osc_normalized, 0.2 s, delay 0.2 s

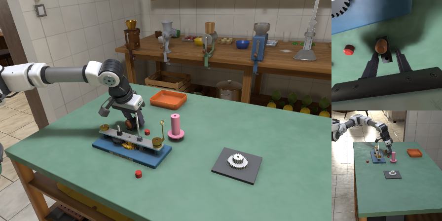R 712 -113 19, 36 -6 -93, 17 98 1, 41. Base. Camera 51 -495 458, 82 33 -47, 34 -94 -6

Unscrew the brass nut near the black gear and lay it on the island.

[-0.117, 0.046, 0.198, 0.026, 0.091, -0.175, 0.25, 0.000, 0.000, 0.000]
